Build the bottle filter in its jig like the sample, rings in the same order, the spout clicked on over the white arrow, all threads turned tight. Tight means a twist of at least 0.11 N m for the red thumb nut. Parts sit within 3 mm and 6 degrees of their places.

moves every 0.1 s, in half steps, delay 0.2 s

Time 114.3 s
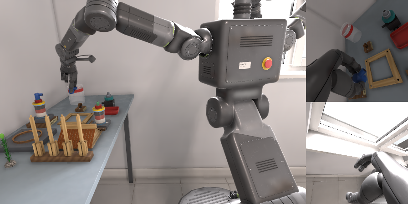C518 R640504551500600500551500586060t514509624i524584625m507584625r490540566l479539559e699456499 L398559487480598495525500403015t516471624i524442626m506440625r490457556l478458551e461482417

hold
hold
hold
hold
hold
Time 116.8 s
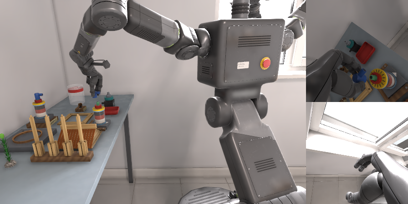C518 R639504551500600500551500586060t514509624i524584625m507584625r490540566l479539559e699457498 L430564478480598505479500402015t516471624i524442626m506440625r490457556l478458551e473481398

L502524504
L502520504
L502512502
Li499509497m499509496
hold
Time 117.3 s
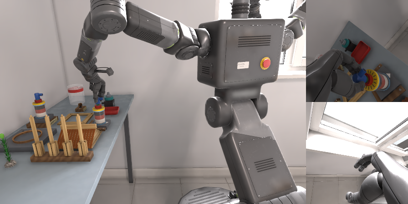C518 R639504551500600500551500586060t514509624i524584625m507584625r490540566l479539559e699457498 L432571477481598505480501402015t516471624i524442626m506440625r490457556l478458551e471484398

hold
Lt501491498i499504499m500504499
Lt500501500i499500500m501500500
Li499499500m501499500
L500498502t500502500i499498500m500498500
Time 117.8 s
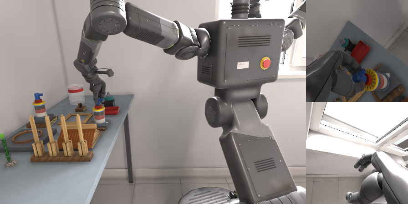C518 R639504551500600500551500586060t514509624i524584625m507584625r490540566l479539559e699457498 L432572477480598505480501402015t516471624i525442626m506440626r490457556l478458551e471484398

Lt500502500i500498500m500498500
Lt500502500i500497500m500497500
Lt500506500i500490500m500492500r500500503l500501503
Lt500504500r500501504
Lt500502500r500502507l501502506
